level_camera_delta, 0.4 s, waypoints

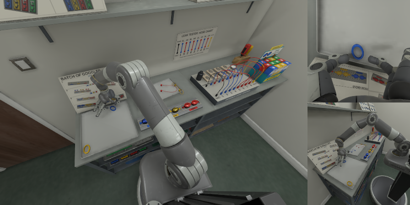R -349 729 544, -3 100 -2, -78 -3 -62, 51, tips 0 -38 160, 30 124 157, 0 36 162, -30 124 157. Base. Camera 1592, 0 78 62, 100 0 0

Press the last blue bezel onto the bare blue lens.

R501500502508482508489t500505498i500500500m500495498r500500500 B500500500
